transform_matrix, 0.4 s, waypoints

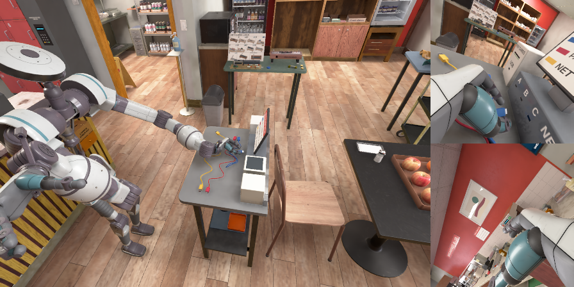R 607 -568 672, 99 -12 3, -13 -99 5, 119, tips 21 -14 152, 30 130 154, 6 130 155. L 866 346 44, 82 12 -56, 14 -99 0, 17, tips 21 -32 153, 23 -84 154, 9 -54 92. Base. Camera 993 -723 1023, -20 74 -65, 98 21 -6
right matrix: -0.024 -0.126 0.992 0.607 0.056 -0.991 -0.124 -0.568 0.998 0.053 0.031 0.672; gripper: 0.119; thumb: 0.021 -0.014 0.152; index: 0.030 0.130 0.154; middle: 0.006 0.130 0.155
left matrix: 0.552 0.141 0.822 0.866 0.076 -0.990 0.119 0.346 0.830 -0.003 -0.557 0.044; gripper: 0.017; thumb: 0.021 -0.032 0.153; index: 0.023 -0.084 0.154; middle: 0.009 -0.054 0.092
base: 0.000 0.000 0.000

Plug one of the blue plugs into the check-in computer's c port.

right matrix: -0.023 -0.125 0.992 0.607 0.056 -0.991 -0.124 -0.569 0.998 0.053 0.030 0.671
left matrix: 0.552 0.142 0.822 0.867 0.076 -0.990 0.120 0.339 0.830 -0.004 -0.557 0.029; gripper: 0.016; thumb: 0.021 -0.033 0.153; middle: 0.009 -0.054 0.093
